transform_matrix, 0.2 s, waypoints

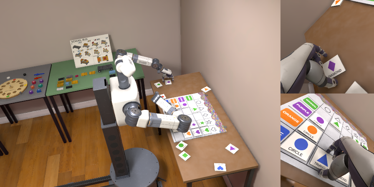R 378 60 22, 0 0 -100, 100 0 0, 34, tips 16 12 125, 15 79 126, 6 43 71, -10 40 63, -21 39 57. L 467 500 26, 0 1 -100, -99 11 0, 49, tips 16 -3 125, 15 -91 126, 6 -43 74, -10 -40 66, -21 -39 60. Base. Camera 47 -1416 1474, 6 78 -63, 98 -16 -11
right matrix: -0.001 1.000 -0.001 0.378 1.000 0.001 0.001 0.060 0.001 -0.001 -1.000 0.022; gripper: 0.034; thumb: 0.016 0.012 0.125; index: 0.015 0.079 0.126; middle: 0.006 0.043 0.071; ring: -0.010 0.040 0.063; little: -0.021 0.039 0.057
left matrix: -0.108 -0.994 0.003 0.467 -0.994 0.108 0.006 0.500 -0.006 -0.002 -1.000 0.026; gripper: 0.049; thumb: 0.016 -0.003 0.125; index: 0.015 -0.091 0.126; middle: 0.006 -0.043 0.074; ring: -0.010 -0.040 0.066; little: -0.021 -0.039 0.060
base: 0.000 0.000 0.000

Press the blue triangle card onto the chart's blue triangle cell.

right matrix: -0.001 1.000 -0.001 0.378 1.000 0.001 0.001 0.059 0.001 -0.001 -1.000 0.022; gripper: 0.033; ring: -0.010 0.040 0.064; little: -0.021 0.039 0.058
left matrix: -0.108 -0.994 0.003 0.467 -0.994 0.108 0.006 0.499 -0.007 -0.002 -1.000 0.018; gripper: 0.035; thumb: 0.015 -0.013 0.125; index: 0.015 -0.080 0.126; middle: 0.006 -0.043 0.073; little: -0.021 -0.039 0.059
